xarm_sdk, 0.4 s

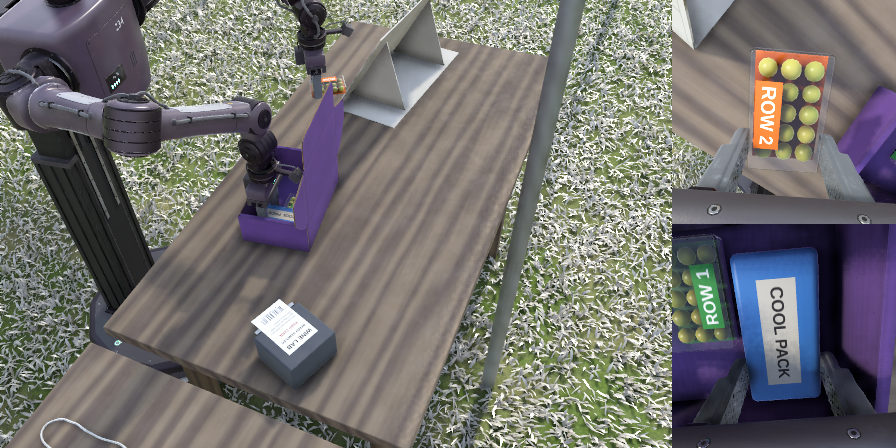R 474 -75 46, 0 0 -100, 0 -100 0, 58. L 501 249 185, 0 0 -100, 41 -91 0, 56. Base. Camera 988 -1054 1156, -23 64 -73, 96 28 -6
right.set_servo_cartesian([474.5, -75.3, 46.3, 179.7, 0.2, 0.1])
right.set_gripper_position(445)
left.set_servo_cartesian([500.7, 249.4, 184.5, 179.9, -0.2, 24.0])
left.set_gripper_position(429)
base.move(0.0, 0.0, 0.0)

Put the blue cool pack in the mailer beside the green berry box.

right.set_servo_cartesian([473.9, -77.4, 18.8, 179.7, -0.1, -0.1])
right.set_gripper_position(425)
left.set_servo_cartesian([462.3, 252.4, 157.0, 179.8, -0.2, 7.8])
left.set_gripper_position(414)
